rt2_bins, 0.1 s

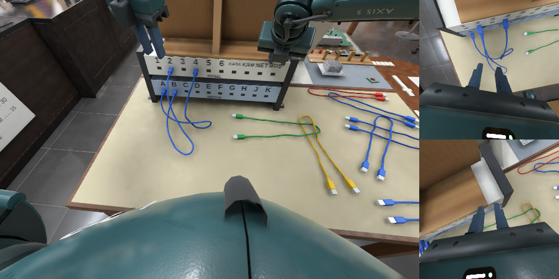R 613 -111 206, 60 -13 -79, -20 -98 0, 23. L 507 198 262, 17 -7 -98, -38 -93 0, 28. Base. Head 8 52. Camera 104 10 467, 61 9 -79, 14 -99 0

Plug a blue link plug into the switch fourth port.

0 128 128 128 128 128 128 202 128 128 128 128 128 128 189 132 115 123 128 128
